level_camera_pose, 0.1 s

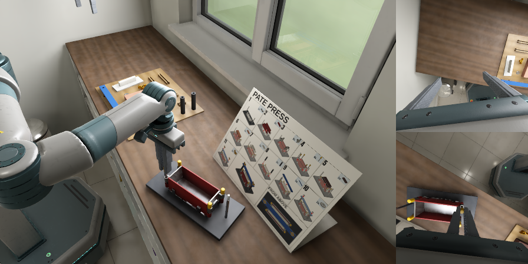R -101 677 571, -1 100 -2, -77 0 63, 11. L -558 503 1463, 0 100 0, 76 0 -65, 128. Base. Camera 795, 0 68 73, 100 0 0
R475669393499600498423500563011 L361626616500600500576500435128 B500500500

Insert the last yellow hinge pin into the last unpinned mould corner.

R475671393499600498423500563000
